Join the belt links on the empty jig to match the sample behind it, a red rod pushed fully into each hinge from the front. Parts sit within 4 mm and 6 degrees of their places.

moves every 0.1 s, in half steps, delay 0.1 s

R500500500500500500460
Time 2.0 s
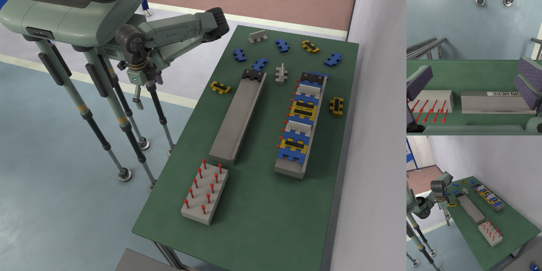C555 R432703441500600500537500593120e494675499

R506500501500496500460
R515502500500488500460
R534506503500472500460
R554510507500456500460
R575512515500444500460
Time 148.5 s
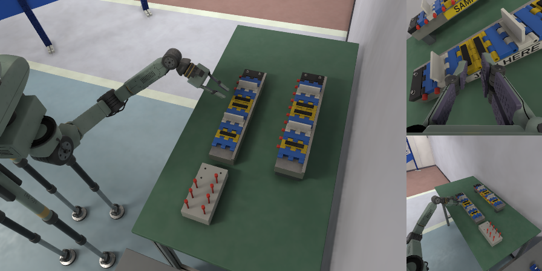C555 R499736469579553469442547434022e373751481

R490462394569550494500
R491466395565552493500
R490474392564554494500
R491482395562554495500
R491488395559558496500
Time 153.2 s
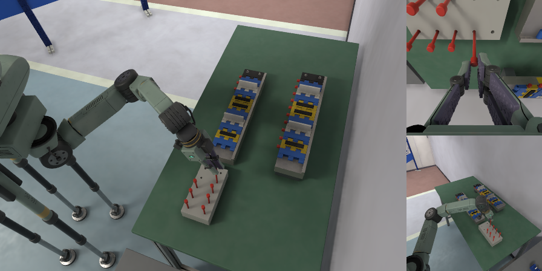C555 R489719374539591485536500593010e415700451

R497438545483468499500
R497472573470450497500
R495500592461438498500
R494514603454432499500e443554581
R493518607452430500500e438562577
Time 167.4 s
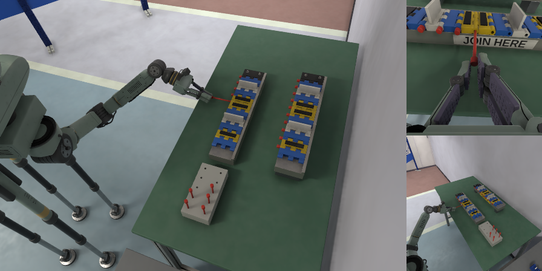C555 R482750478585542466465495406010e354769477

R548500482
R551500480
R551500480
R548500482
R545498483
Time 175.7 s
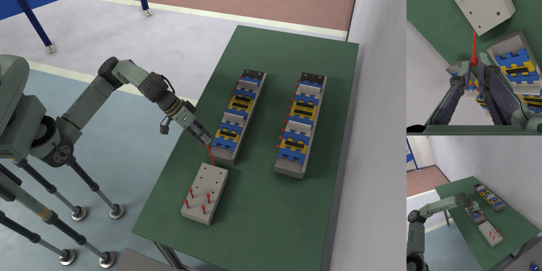C555 R482712396556580478462549579010e395702472

R490526592447442504500
R489528594446442503500
R490528592443444504500
R491530591440446505500
R491532591440448505500
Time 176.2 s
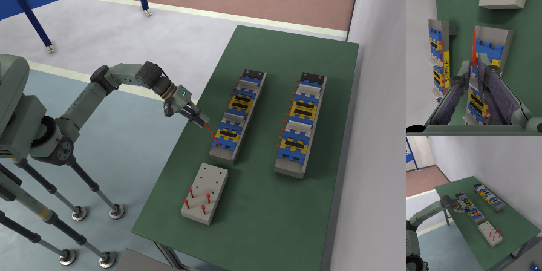C555 R480719424568568472431572508010e376722485

R491532591440452505500
R491534591438454506500
R490536592435454507500
R489540590435456507500
R490544588437460508500e457584478
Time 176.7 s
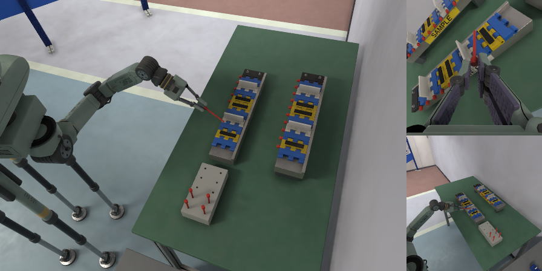C555 R477729449578554469440550438010e359745487

R492556580441466508500
R493568572446470508500
R495568557455476506500
R496560542469484505500
R496544527480490504500
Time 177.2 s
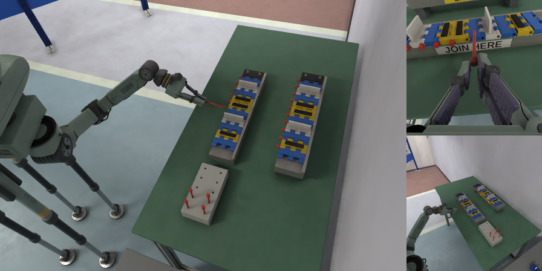C555 R475745468584544467460507409010e349766479

R498524514490494502500
hold
hold
R500500500500500500500
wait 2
R503500499498500499500
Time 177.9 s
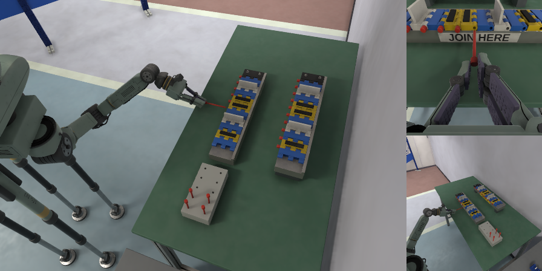C555 R475750471584542467463500407010e347771477

R506500496
R511502494
R514502493
R521500492498500499500
R529500489
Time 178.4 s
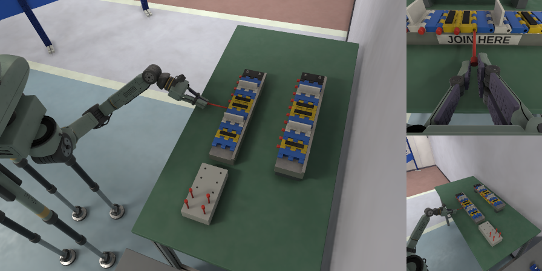C555 R477750470584542466463499407010e349771477

R538500485
R544500481
R549500479
R550500481
R549500481
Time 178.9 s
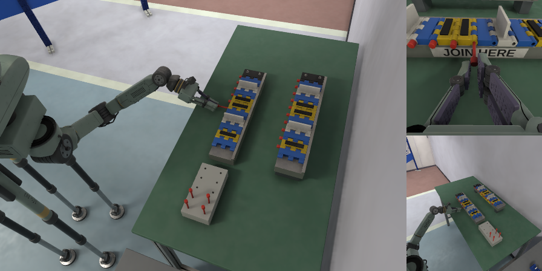C555 R489750465584542466463499407010e357768477

R543498483
R532500488
R519500493
hold
R503500497
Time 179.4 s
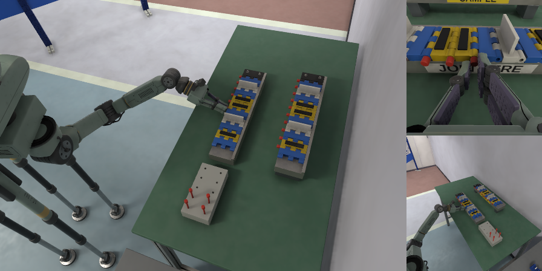C555 R498750462584541466463499407010e365765477

hold
hold
R501500498
R500500500500500500511
hold
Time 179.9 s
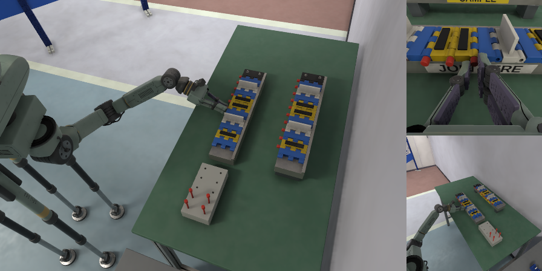C555 R498750462584542466463499407010e365765477

hold
R498500499
hold
hold
hold
R491496505
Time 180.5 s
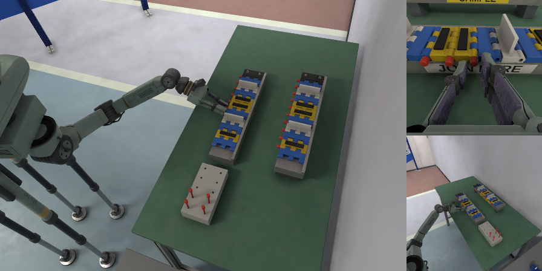C555 R498750461584542466463499407022e365765477

R480490506503500499500
R467480500510504498500
R460472486521510498500
R466468460539520496500
R475468431558530494500
